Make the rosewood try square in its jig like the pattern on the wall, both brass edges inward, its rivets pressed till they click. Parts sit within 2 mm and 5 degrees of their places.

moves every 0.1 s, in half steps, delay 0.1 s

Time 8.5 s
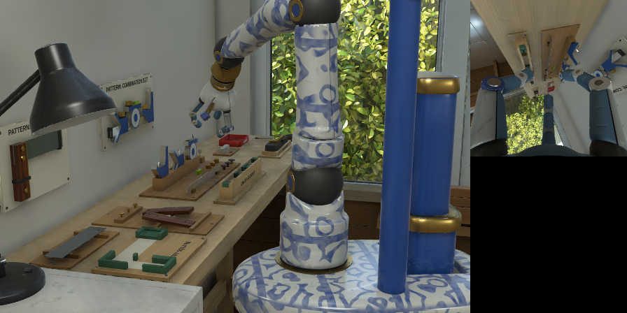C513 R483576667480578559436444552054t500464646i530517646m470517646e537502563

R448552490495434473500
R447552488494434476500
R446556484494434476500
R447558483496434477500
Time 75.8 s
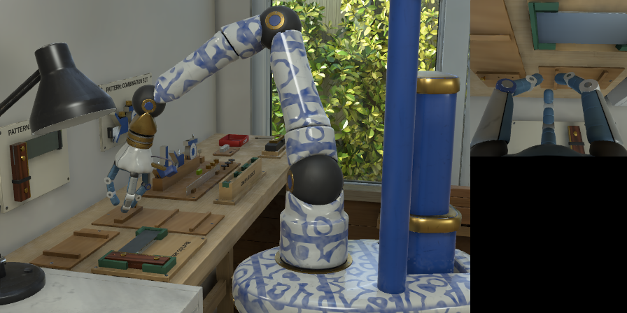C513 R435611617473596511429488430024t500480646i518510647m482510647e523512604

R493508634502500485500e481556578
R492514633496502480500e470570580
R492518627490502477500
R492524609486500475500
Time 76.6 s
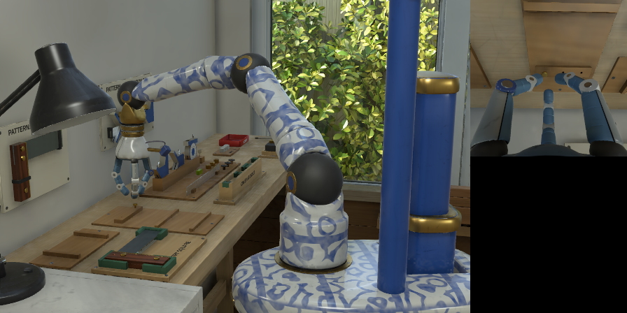C513 R433618660498600501428499430024t500480646i518510647m482510647e510539630

R500508506
R499502501501500499500
R499500499
hold
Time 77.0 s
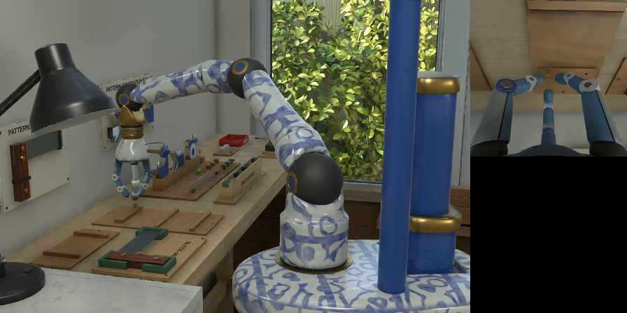C513 R433619661500600500428500430024t500480646i518510647m482510647e507542631

hold
hold
R500508500
R503518500
R503526500
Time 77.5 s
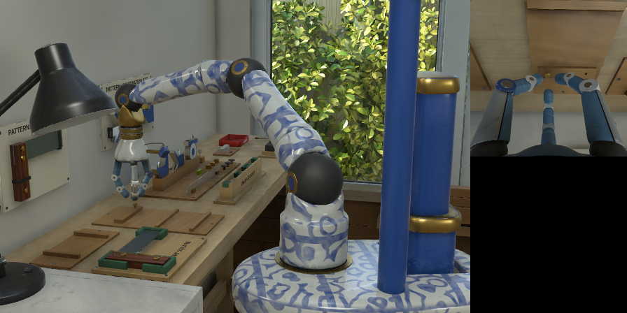C513 R433620661500600500428500430024t500480646i518510647m482510647e507542631

R501528501
R500524500
R500516500
hold
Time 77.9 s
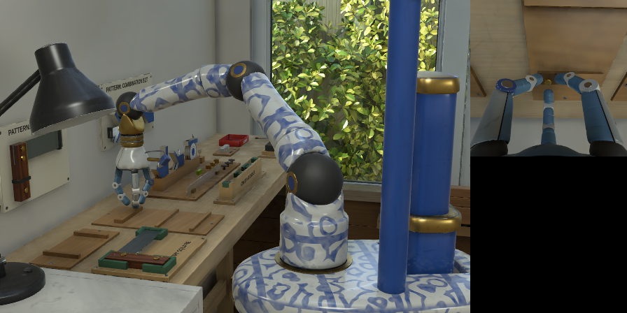C513 R433625661500600500428500430024t500480646i518510647m482510647e507543632

hold
hold
Rt500505500i495497500m504498500
hold
Rm504498500
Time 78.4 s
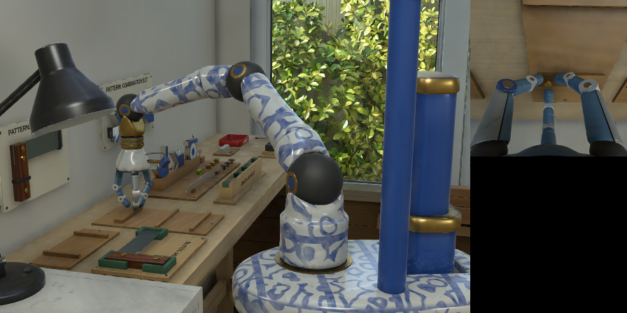C513 R433626661500600500428500430021t500482646i516509647m483509647e507544632

Rt500505500i495497500m504498500
Rt500505500i495497500m504498500
Ri495497500m504497500
Ri495497499m505497500
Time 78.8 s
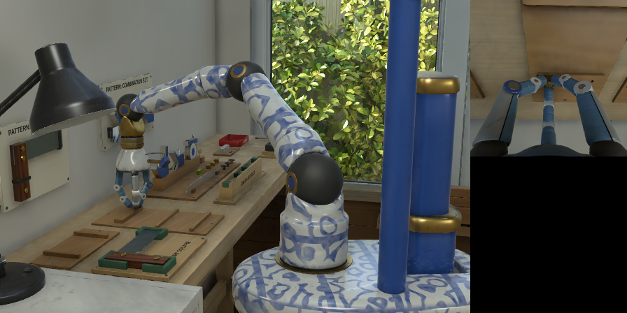C513 R433626661500600500428500430010t500488647i511506647m488507647e507544632

Rt500502499i496497498m504498498
Rt500506497i492495495m507496495
R500502500
hold
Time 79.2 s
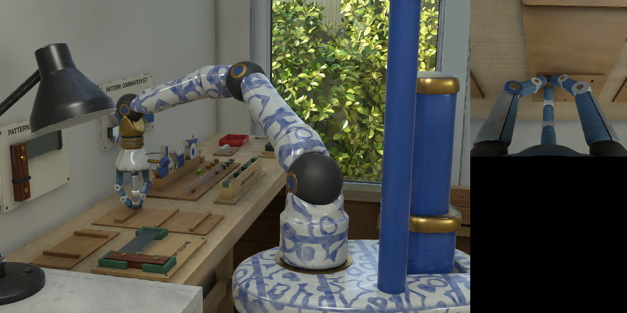C513 R433626661500600500428500430008t500488647i510505647m489506647e507544632

Ri493497496m506497497
hold
hold
R500492500
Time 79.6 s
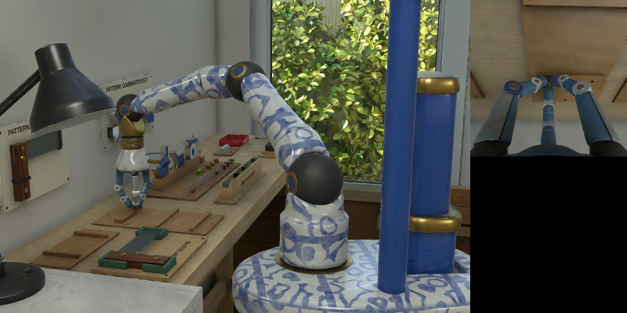C513 R433626661500600500428500431008t500488647i509505647m489506646e507544632

R500482497501500501500
R501468486507500507500
R501462467512500513500e538450480
R501462435516500521500e553426464
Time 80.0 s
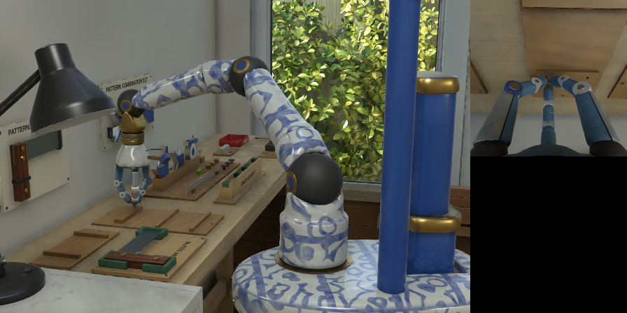C513 R433621660497600503428500430008t500489647i509506647m488506646e508540631

R502468405518500527500e557412444
R504476384514500525500
R505482376509500522500
R502488373500500516500i494495496
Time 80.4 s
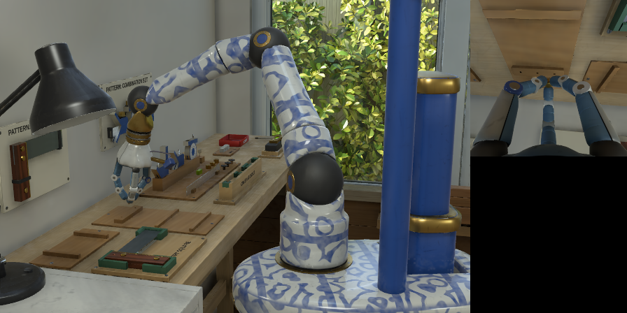C513 R434616640480597515428496430008t500489647i509506647m489506646e519524620

R501492371495498510500
R501496371491498502500e501472453
R499498372489498499500
R499500372486498493500
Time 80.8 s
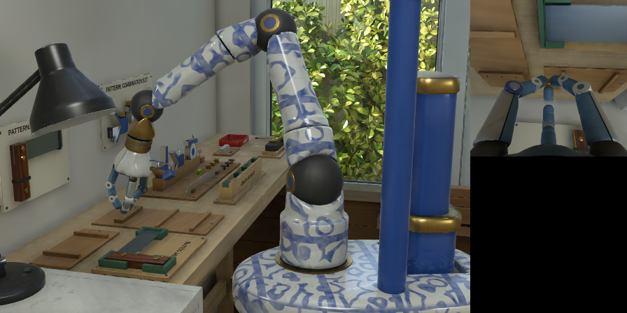C513 R434614613474596513429490430008t500489647i510505646m489506646e521514606

R498502374485498486500
R498504377486500478500
R497508382486500475500e442520501
R496510399489498475500e437526505
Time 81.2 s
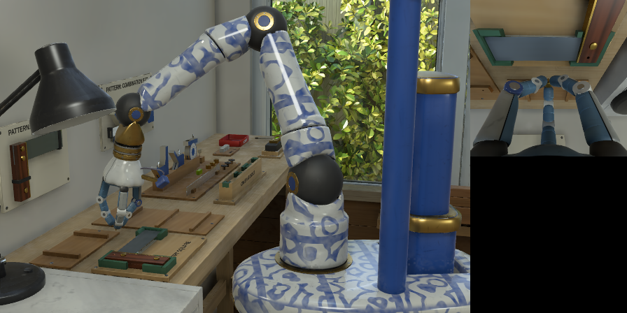C513 R435615588484599504428491431008t500489647i510505646m489506646e515512600

R498512419493498477500t500506497i494497497m506496497e438528502
R499512445497500481500
R499512466498500489500
R500508484
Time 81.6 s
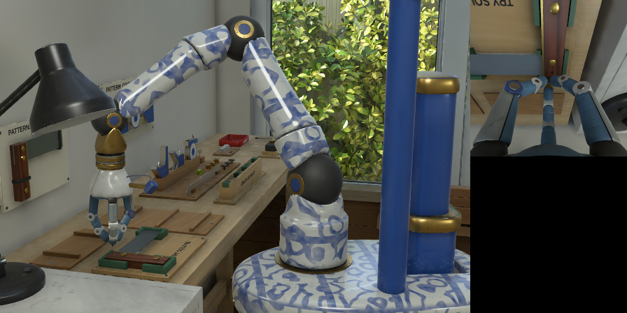C513 R435617572499600501428500431008t500489646i510506647m488506646e504517600

hold
R499500499
hold
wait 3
R506506498
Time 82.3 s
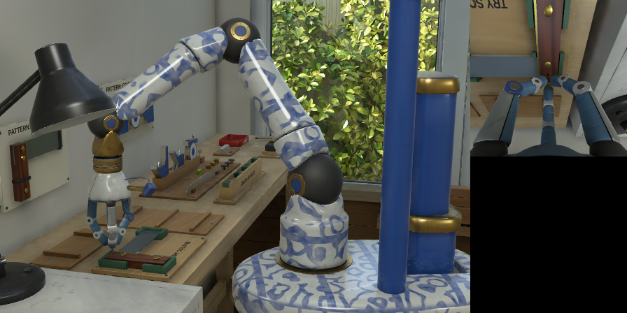C513 R435618571500600500428500431008t500489646i510506647m488506646e501518600

R509512495
R506512498
R500508500
R497506503
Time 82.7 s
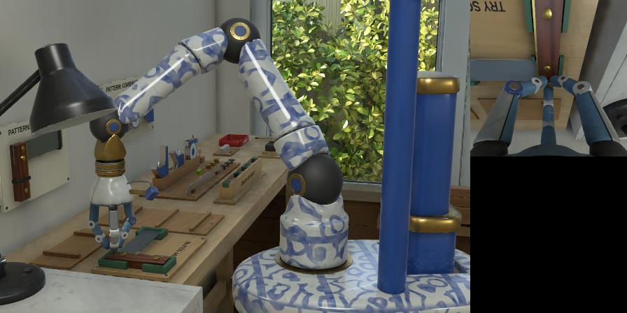C513 R436620570499600500428500431008t500489646i510506647m488506646e501518600

R496506501
R499508501
R501508499
hold
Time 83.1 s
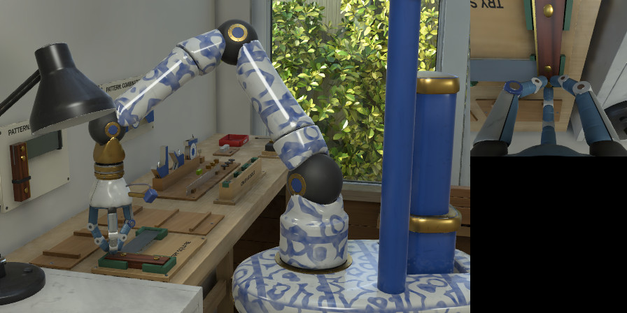C513 R435622571500600500428500431008t500489646i510506647m488506646e500519600

hold
hold
R500500500t500503499i497498499m503498499
R500502500t500500499i499500500m501500500
Rt500499500i501500500m499500500
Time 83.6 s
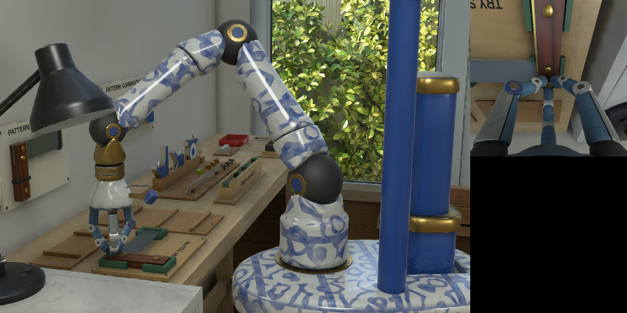C513 R436622571499600500428500431008t500489646i510506647m488506646e500519600

Rt500498500i501501500m499501500
Rt500498500i502501499m498501499
Rt500497500i503502500m497502500
Rt500496500i503502500m496502500
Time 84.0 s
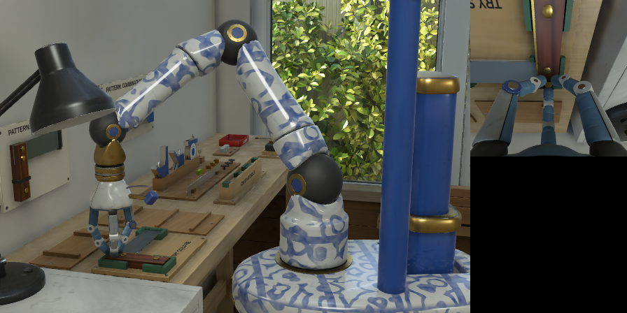C513 R436622571499600500428500431012t500487647i511507647m487507647e500519600

Ri504502500m498501500
hold
Rt500499500
hold
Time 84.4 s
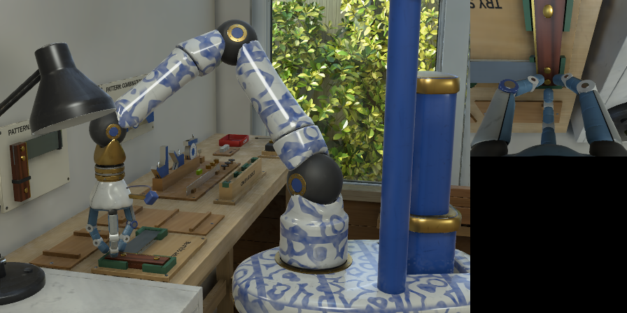C513 R436622571499600500428500431019t500483647i515509647m484509646e500519600

hold
R499494499
R495490497499500501500
R489488494494500505500
R485492492491500508500
